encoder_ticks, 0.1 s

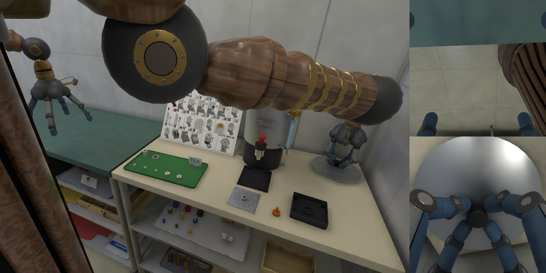R joints 53 78 -95 43 85 -77 -39, 772 -665 45, 0 0 -100, 87 50 0, 33, tips 0 -27 178, 25 0 179, 0 26 179, -26 0 179. L joints 102 108 -107 142 -93 65 -9, 354 474 189, 1 0 -100, 68 -74 0, 195, tips 0 110 179, 110 0 179, 0 -110 179, -110 0 179. Torso joints 363. Base. Camera -147 -403 548, 82 34 -46, 39 -92 2
2649,2934,962,2539,3020,1170,1609,33,0,-27,178,25,0,179,0,26,179,-26,0,179,3213,3276,825,3667,989,2787,1940,195,0,110,179,110,0,179,0,-110,179,-110,0,179,363,0,0,2048

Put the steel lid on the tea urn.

2649,2934,962,2539,3020,1169,1609,24,0,-23,179,20,0,179,0,20,179,-21,0,179,3213,3276,825,3667,989,2787,1940,195,0,110,179,110,0,179,0,-110,179,-110,0,179,363,0,0,2048
